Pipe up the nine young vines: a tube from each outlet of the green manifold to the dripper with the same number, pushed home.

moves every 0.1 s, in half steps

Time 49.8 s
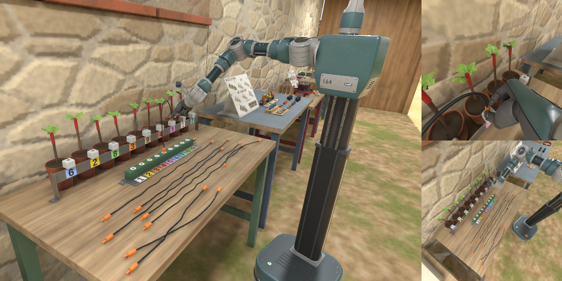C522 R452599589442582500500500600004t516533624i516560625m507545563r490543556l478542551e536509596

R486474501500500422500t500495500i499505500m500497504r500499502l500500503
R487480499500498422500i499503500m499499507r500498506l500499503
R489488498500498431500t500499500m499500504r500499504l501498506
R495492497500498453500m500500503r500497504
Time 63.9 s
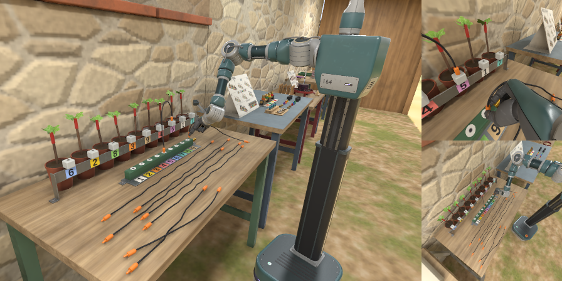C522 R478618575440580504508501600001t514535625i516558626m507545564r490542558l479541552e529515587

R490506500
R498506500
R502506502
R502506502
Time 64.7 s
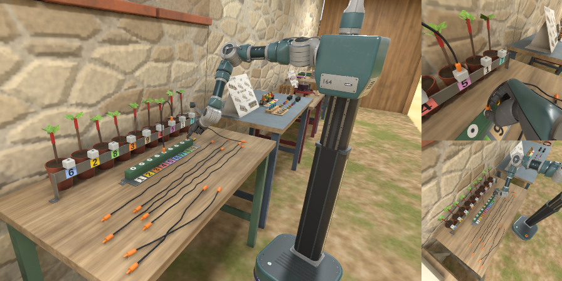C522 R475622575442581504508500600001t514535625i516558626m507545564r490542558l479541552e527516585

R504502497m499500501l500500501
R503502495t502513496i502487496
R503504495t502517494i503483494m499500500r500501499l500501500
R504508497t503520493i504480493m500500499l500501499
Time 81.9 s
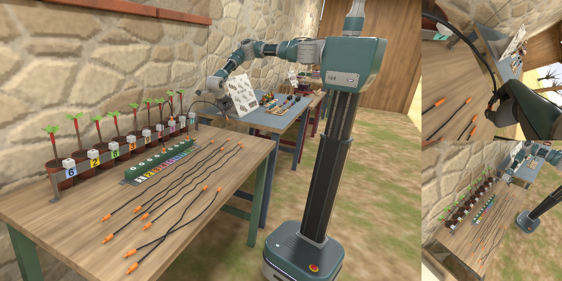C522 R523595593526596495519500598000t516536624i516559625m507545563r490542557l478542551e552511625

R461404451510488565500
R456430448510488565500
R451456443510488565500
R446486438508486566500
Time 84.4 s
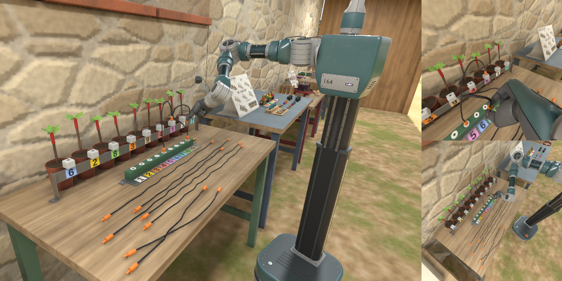C522 R477585533437578499498500600000t516536624i516559625m507545563r490542556l478542551e524513579

B533509500
B523507500
B512503500
hold
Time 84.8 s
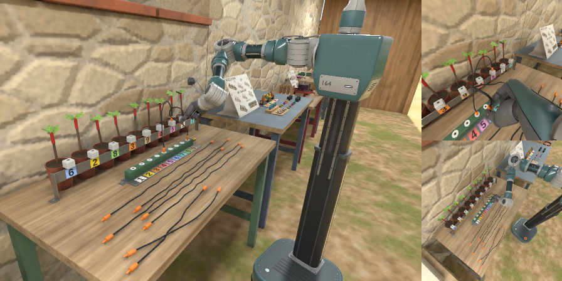C522 R471585523437578499498500600000t516536624i516559625m507545563r490542556l478542551e519513569

hold
hold
hold
hold
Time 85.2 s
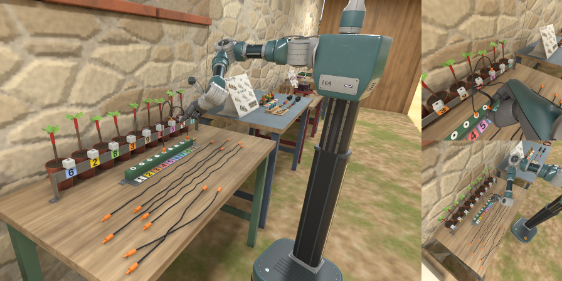C522 R472585525437577499499500600000t516536624i516559625m507545563r490542556l478542551e519513570

hold
hold
hold
hold
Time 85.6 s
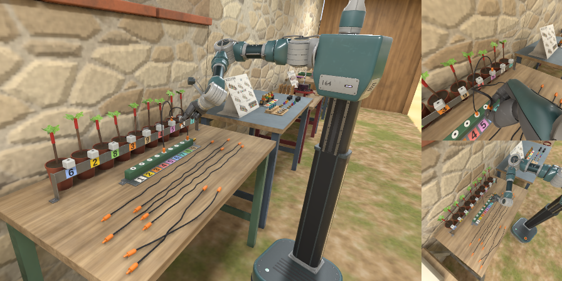C522 R471585524437577499498500600000t516536624i516559625m507545563r490542556l478542551e518513569

hold
hold
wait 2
R493502506
R478504513
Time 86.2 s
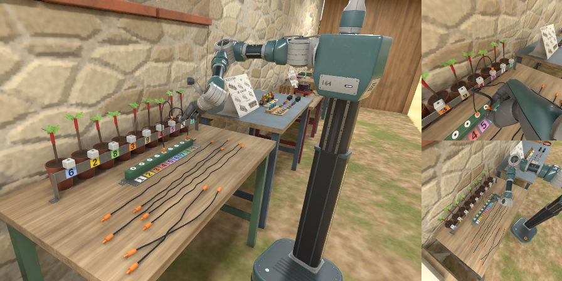C522 R470585525437577499498500600000t516536624i516559625m507545563r490542556l478542551e518513569

R458510525
R442514535
R429518541
R423520545
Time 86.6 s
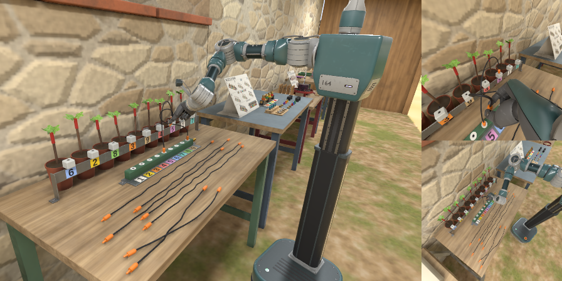C522 R459588531437578499499500600000t516536624i516559625m507545563r490542556l478542551e519513570

R422520545
R423518545
R427516542
R434516538
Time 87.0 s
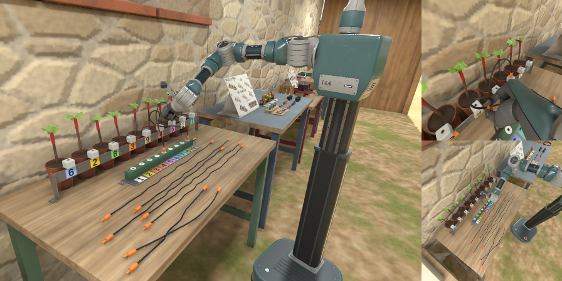C522 R442593540437578499499500600000t516536624i516559625m507545563r490542556l478542551e518514569

R453512528
R471508518
R488500509
hold
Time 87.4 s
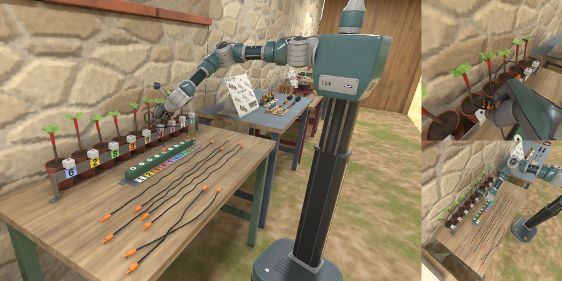C522 R434595545437578499498500600000t516536624i516559625m507545563r490542556l478542551e517515567

hold
hold
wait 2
R488504500501500487500
R471508500501500475500
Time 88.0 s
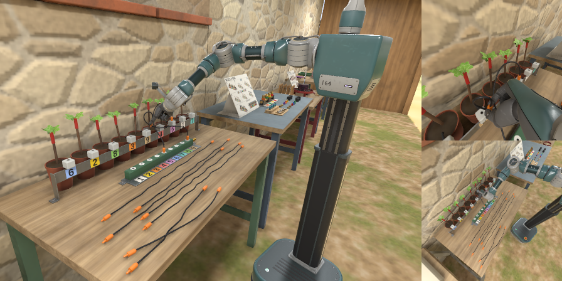C522 R432596545441581499499500600000t516536624i516559625m507545563r490542556l478542551e517516566

R467508497500500471500e476502454
R473504499499500474500
R482500500500500482500
R492500502500500488500
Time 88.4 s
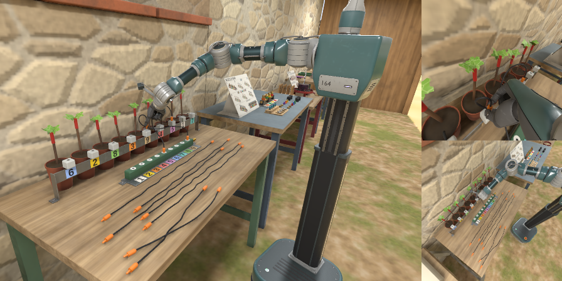C522 R427597544456590499498500600000t516536624i516559625m507545563r490542556l478542551e513516558

R498504500
R502506502
R504506499
R504506499
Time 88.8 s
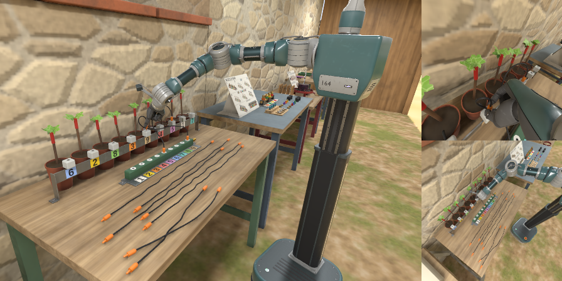C522 R427599544457590499498501600000t516536624i516559625m507545563r490542556l478542551e512517557

R504506499
R504506501
hold
hold
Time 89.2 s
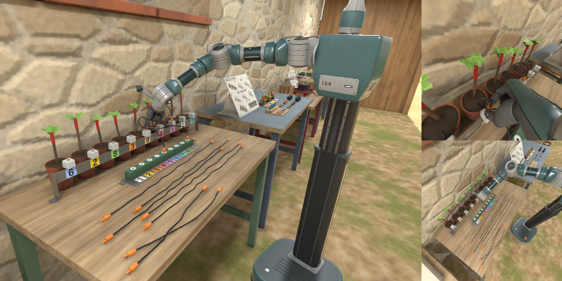C522 R427600545457590499498501600000t516536624i516558625m507545563r490542556l478542551e512517556

hold
R504502497t501521492i503481492m500500501
Rt502527488i505475488
R504506497
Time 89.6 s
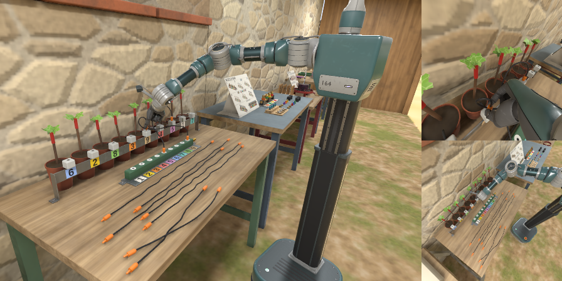C522 R427600544457590499498501600000t515537624i516558625m507545563r490542556l478542551e512517556

R504508499t503527488i505474488
R506512499m500500499r500501500
R506514499
hold
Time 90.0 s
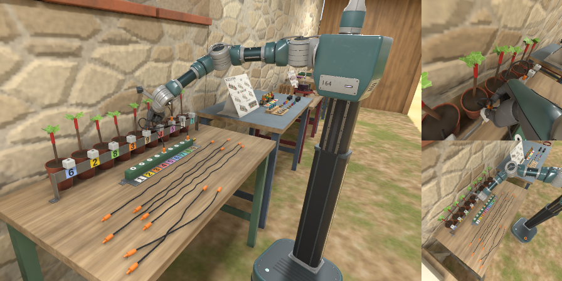C522 R427601544456590499499500600000t516537624i516558625m507545563r490543556l478542551e512518555

hold
R502504500
R502498500
R502498500
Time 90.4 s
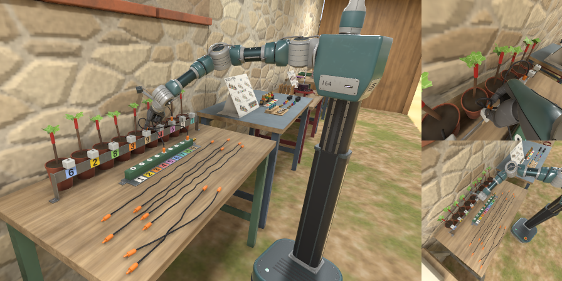C522 R427601544457590499498500600000t516537624i516558625m507545562r490543556l478542551e512518555

hold
R504498499
hold
Rt502520492i503480492
R504498499t501507498i501493498
R504496499500500498500t500499500i501500500
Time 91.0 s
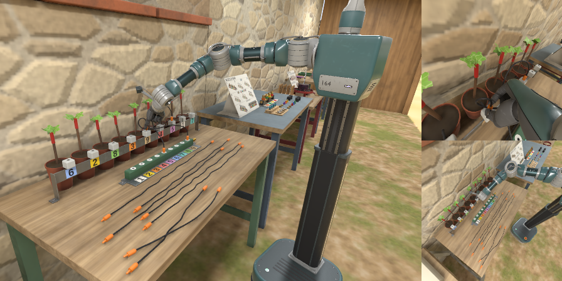C522 R427601544457590499498501600000t515537624i516559625m507545562r490543556l478542551e512518555

Rt500499500i500501500
R502494500501502496500t500498500i500501500
R502488500501500485500t500498500i499502500
R500482500501500475500t500496500i500503500
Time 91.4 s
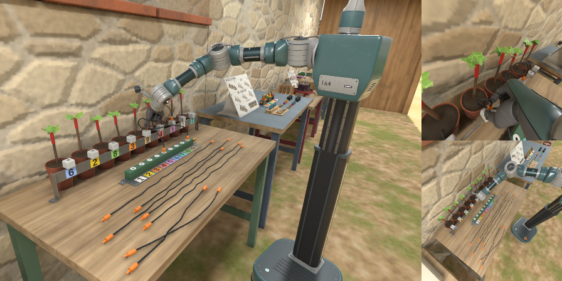C522 R427600544462592499499500600003t515534624i516561626m507545562r490543556l478542551e511518554

R498478502501500467500i500503499
R496478503500500463500t500497500i500502500m500499503r500498502l500499502
R496482501500500463500t500498500m500499506r500498504l501497503
R500488500500500469500r500498507l501498505
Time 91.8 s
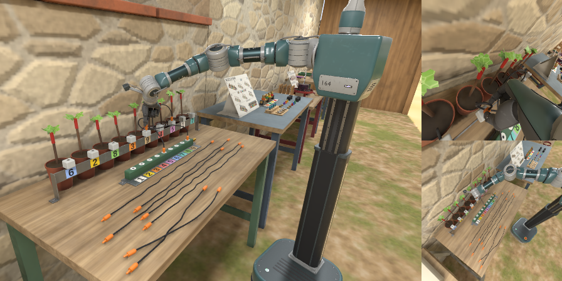C522 R426596545486599499499500600008t515531624i516564625m507544565r490542558l478540553e509519545

R504494499500500482500t500499500m500500504l500499503
Rl500500502
Rm499500502r500500502l500500502
Rm499500502r500500502
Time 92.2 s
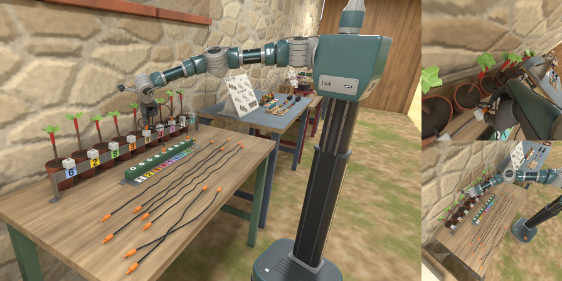C522 R426596545495600499499501600009t515530624i516564626m507543569r490541563l478539556e508521539

Ri499500500r500500502
Rm500500502l500500502
R506496499m500500502r500499501
R508496498m500500502
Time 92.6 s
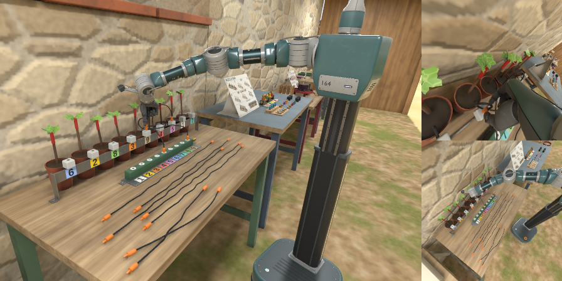C522 R426596545494600500499500600009t515530624i515565626m506543571r490541565l478539559e508521539

R508496500m500500502l501500501
Rm500500502
Rm500500502
hold
Rt500504500i501494500
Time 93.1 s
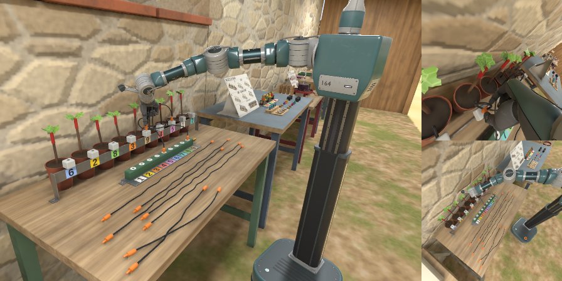C522 R427596545494600500499500600009t515530624i515565626m506543574r490540566l479539559e508520540

hold
Rt500504500i501494500
Rt500504500i501494500
Rt500504500i501494500
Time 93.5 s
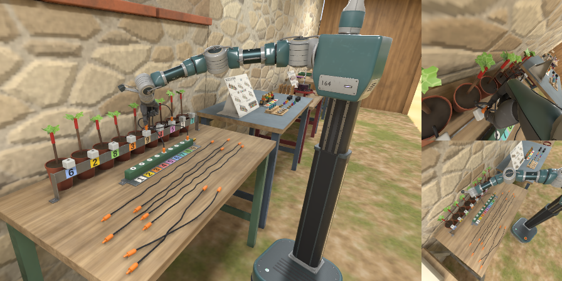C522 R427596545494600500499500600002t515534624i516559626m506543574r490540566l479539559e508520540

Rt500504500i501494500
R504498501t500504500i501493499
R504500499t500504500i501493498
R506506499t500506500i501493498
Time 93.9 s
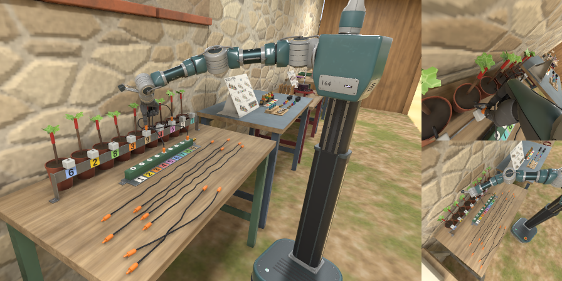C522 R426596545494600500499500600000t515536625i517553626m506543574r490540566l479539559e508521539

R506512499t500502499i500496499
R506514499t500507497i501491497m500500499l500500499
Rt500510496i501489496m500500497r500500497l500500498
Rl500500497
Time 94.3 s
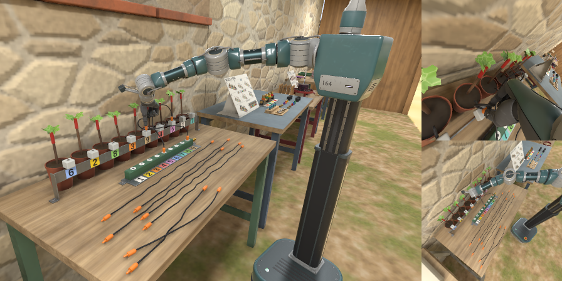C522 R427597545494600500499500600000t515536625i517552626m506543574r490540566l479539559e508522538

Rm500500497r500500497
Rm500500497r500500497l500500498
R506510499m500500497r500501498l500501498
R506514499r500501498
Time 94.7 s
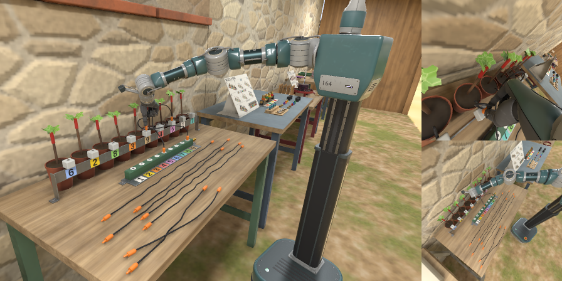C522 R426597545494600500499500600000t515536625i517552626m506543569r490540561l479540555e508522538

R506518499t500511497m500501498
R508522498r500501499
R507526496l500500499
R505528497
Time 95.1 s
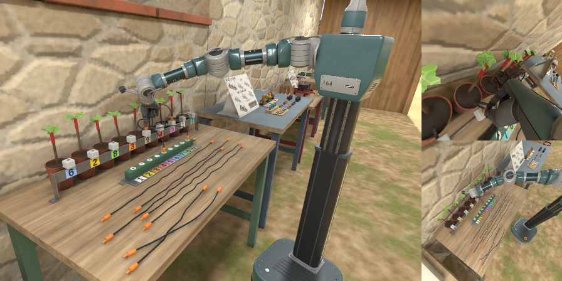C522 R427598545493600500499500600000t515536625i517552626m506544567r490541560l478540554e508523537

R505526497
R505526497
R504514499
R505494497
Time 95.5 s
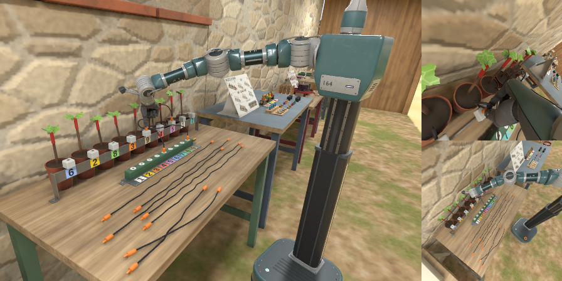C522 R427598545494600500499500600000t515536625i516552626m506544567r490541560l478540554e508523536

R506488499
R506490501
R508492500t500512497i502488496r499501499
Rt500513496i502487495m500500498r499501498l500501499
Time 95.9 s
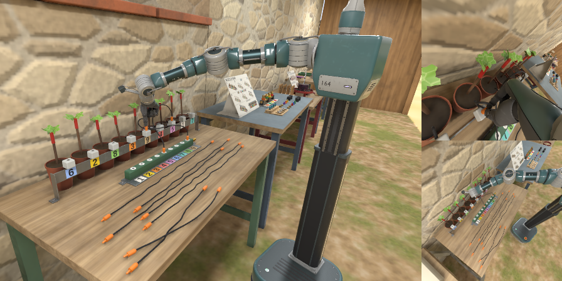C522 R427597545494600500499500600000t515537625i516552626m506544567r490542560l478540554e508521539

Rt501511497i502488496m500500497l500501498
Rt500508497i501492497m500500498
Rm501500500l501500500
R506494501m500500501r500500501
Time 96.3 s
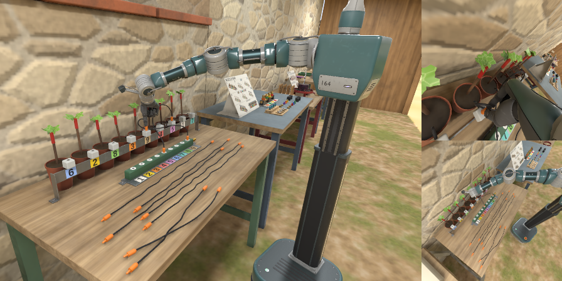C522 R427597545494600500499500600000t515535625i517551625m507544565r490542558l478541553e508521540

Rt500510498i501492498m500500502
R508492498l500500501
hold
Rt501510498
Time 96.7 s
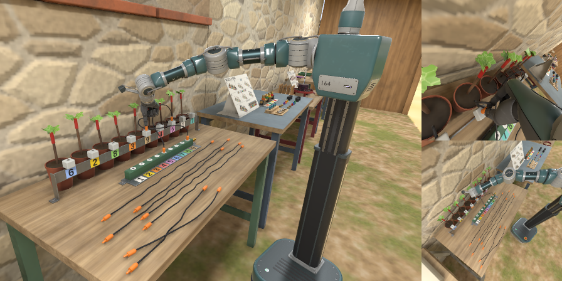C522 R427597545494600500499500600000t515537625i516553626m506544567r490542559l478541554e508520540

R507494503t500510497i502488496m500500499
Rr500500499l500500499
R506496501t500506498i501493498m500500501r500499501l501499501
Rt500498499i500504500m500499505r500498503l500500502
